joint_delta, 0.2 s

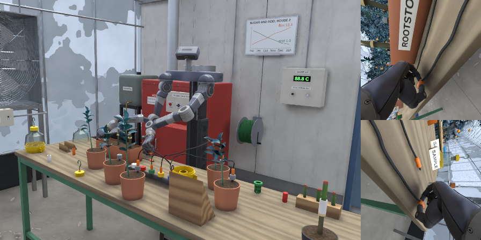R joints 34 23 -7 66 -11 -39 -35, 544 -522 12, 1 -61 -79, 100 1 0, 2, tips 18 34 107, 18 58 108, 7 44 63, -10 42 56, -22 41 51. L joints -1 59 -102 59 19 -87 67, 542 79 11, 0 62 -79, -100 1 0, 2, tips 17 -34 107, 19 -58 108, 7 -45 63, -10 -41 57, -22 -41 52. Torso joints 686. Base. Camera 1964 1487 624, -77 -62 -18, -63 77 3

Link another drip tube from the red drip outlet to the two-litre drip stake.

R514506502538556443463498t501512493i502488493m500501499r499501499l500501499 L545511510571500489504498t502487492i503513492m500500499r500500499l500499498 B500500500
